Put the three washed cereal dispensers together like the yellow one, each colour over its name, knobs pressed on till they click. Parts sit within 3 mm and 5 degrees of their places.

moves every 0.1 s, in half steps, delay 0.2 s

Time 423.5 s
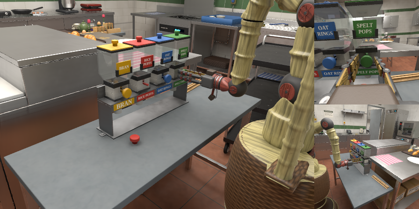C526 R537595538426500568568501574052e594493475

R545498451499500499500
R546502441497500497506
R532508435494502491500
R512516435492504483500
R484524438488506476500
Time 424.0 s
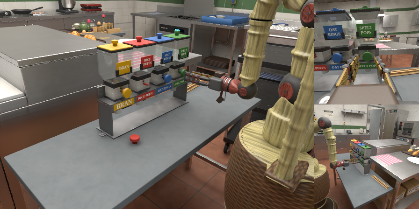C526 R546596528427503568568500573052e600490471

R466530439484506471500
R454532438479504473500
R456532437476502473500
R457532438474498476500e492462414
R457530438471496478500
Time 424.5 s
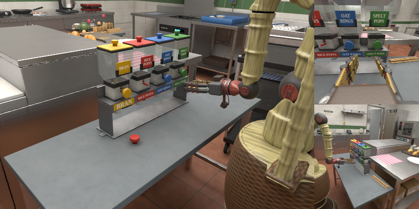C526 R540603512433527569571495571058e591480455

R457530438469496480500
R454528441468494481500
R450528443466492482500
R449524444466492482500
R447520443466492482500
